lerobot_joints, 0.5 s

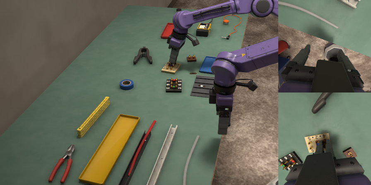R joints 106 4 22 31 -5 -77 48, 732 -226 37, 22 -3 -98, -29 -96 -3, 12. L joints 149 26 8 89 -9 -75 29, 539 340 111, 0 0 -100, 0 -100 0, 94. Torso joints 669. Camera 644 1345 880, 14 -83 -55, -99 -13 -5
{"right_j1.pos": 105.9, "right_j2.pos": 3.7, "right_j3.pos": 21.7, "right_j4.pos": 31.0, "right_j5.pos": -4.7, "right_j6.pos": -76.7, "right_j7.pos": 48.0, "right_grip.pos": 13, "left_j1.pos": 149.1, "left_j2.pos": 25.8, "left_j3.pos": 8.4, "left_j4.pos": 89.3, "left_j5.pos": -8.8, "left_j6.pos": -75.0, "left_j7.pos": 29.1, "left_grip.pos": 100, "t1.pos": 669.5}

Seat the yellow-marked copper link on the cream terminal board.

{"right_j1.pos": 105.3, "right_j2.pos": 3.7, "right_j3.pos": 21.5, "right_j4.pos": 31.1, "right_j5.pos": -4.9, "right_j6.pos": -75.9, "right_j7.pos": 47.7, "right_grip.pos": 11, "left_j1.pos": 149.1, "left_j2.pos": 25.8, "left_j3.pos": 8.4, "left_j4.pos": 89.3, "left_j5.pos": -8.7, "left_j6.pos": -75.0, "left_j7.pos": 29.1, "left_grip.pos": 100, "t1.pos": 669.3}
